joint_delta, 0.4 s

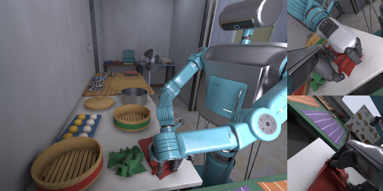R joints 55 2 -65 68 59 -55 -26, 487 100 800, 1 3 -100, 25 97 3, 0, tips 15 38 125, 22 49 125, 4 48 125. L joints 64 4 -35 35 70 -85 -91, 557 76 817, -1 -3 -100, 25 97 -3, 58, tips 15 -10 124, 21 -83 125, 4 -83 125. Torso joints 304. Base. Camera 793 428 1274, -41 -84 -36, -90 42 3

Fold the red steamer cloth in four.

R500500500500500500500501t504530485i497480490m500492495 L499504501512500494508499t500500500i500500500m500500499 B500500500
